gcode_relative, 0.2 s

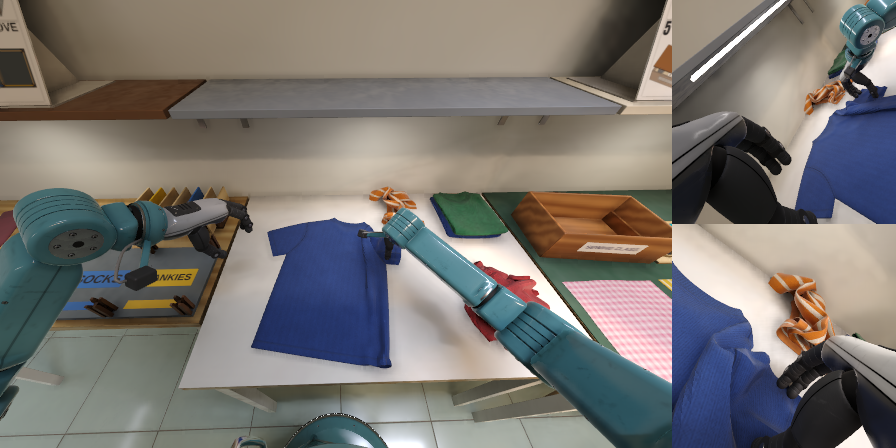R 584 -175 796, 0 0 -100, 93 -38 0, 55, tips 15 11 124, 21 82 126, 4 80 125. L 453 200 995, 21 -15 -96, -78 57 -26, 52, tips 15 -13 125, 21 -81 125, 4 -80 125. Base. Head -1 46. Camera 157 -1 1341, 70 -1 -72, -2 -100 0

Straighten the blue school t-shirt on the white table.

T1 G91 G1 X2.8 Y-0.2 Z-0.9 A0.0 B0.0 C0.0 S46.8
T1 M100 (thumb) -0.1 1.9 0.0
T1 M100 (index) -0.1 -3.7 -0.1
T1 M100 (middle) 0.0 -2.8 0.0
T2 G91 G1 X0.0 Y0.0 Z0.0 A0.0 B0.0 C0.0 S52.4
